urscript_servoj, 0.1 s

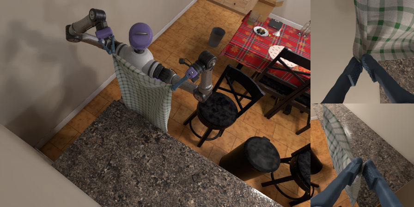R joints 128 21 -54 89 -78 76 44, 364 33 534, 45 78 -44, 78 -58 -23, 2. L joints 144 68 -66 84 104 -103 -60, 362 437 533, 82 -32 -48, -55 -17 -82, 2. Torso joints 179. Camera 927 593 1249, -50 -21 -84, -54 84 11
servoj([2.2308, 0.3647, -0.9481, 1.5556, -1.3652, 1.3220, 0.7762]) # right
rq_move(250) # right
servoj([2.5093, 1.1894, -1.1439, 1.4579, 1.8186, -1.7980, -1.0490]) # left
rq_move(250) # left
set_torso([0.179])

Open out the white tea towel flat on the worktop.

servoj([2.1774, 0.3713, -0.9987, 1.5569, -1.4418, 1.2783, 0.7145]) # right
rq_move(255) # right
servoj([2.4559, 1.2023, -1.2194, 1.4819, 1.7835, -1.6984, -1.1560]) # left
rq_move(255) # left
